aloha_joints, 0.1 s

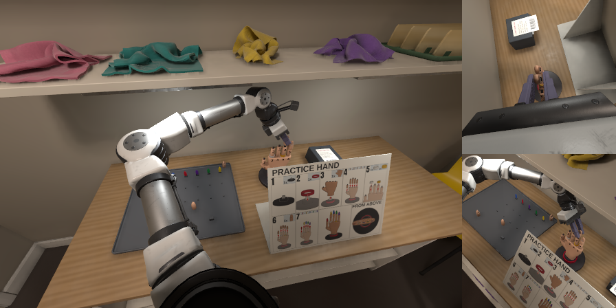R joints -29 99 84 95 64 62 28, 736 -312 230, -2 -60 -80, -100 2 1, 17. Torso joints 631. Base. Camera 253 -13 629, 73 -12 -67, -16 -99 0
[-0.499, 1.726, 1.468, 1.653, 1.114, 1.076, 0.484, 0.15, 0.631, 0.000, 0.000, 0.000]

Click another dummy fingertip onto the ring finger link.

[-0.498, 1.721, 1.474, 1.656, 1.119, 1.070, 0.484, 0.00, 0.631, 0.000, 0.000, 0.000]
